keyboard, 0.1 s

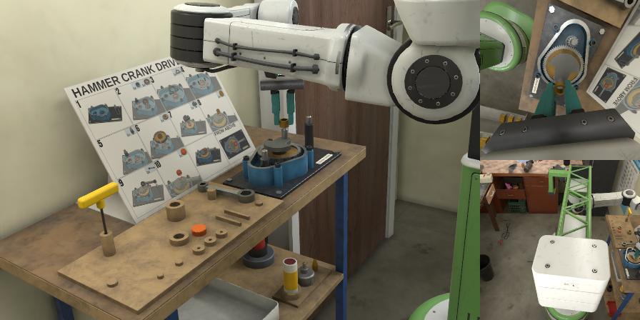R 73 390 1164, 0 100 0, -99 0 12, 21. Base. Camera 1376, -3 38 92, 100 7 0

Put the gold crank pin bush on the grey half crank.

> f2 x20
